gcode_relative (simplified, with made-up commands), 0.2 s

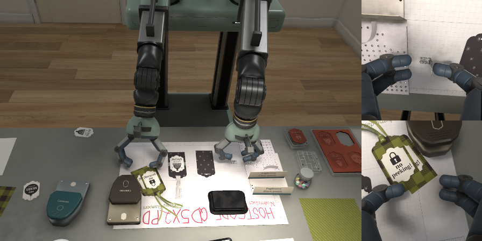R 685 -231 10, 54 -9 -84, -14 -99 2, 48, tips 0 -33 130, 12 31 130, -12 32 130. L 668 45 21, 0 3 -100, 0 -100 -3, 29, tips 0 24 130, 12 -22 131, -12 -22 131. Camera 1225 -173 703, -72 6 -69, 5 100 4

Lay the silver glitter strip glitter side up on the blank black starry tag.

T1 G91 G1 X0.0 Y0.0 Z0.0 A0.0 B0.0 C0.0 S54.8
T2 G91 G1 X-0.5 Y-3.2 Z0.1 A0.0 B0.0 C0.0 S21.8
T2 M100 (thumb) 0.0 -2.8 0.1
T2 M100 (index) 0.0 2.9 0.0
T2 M100 (middle) 0.0 2.9 0.0
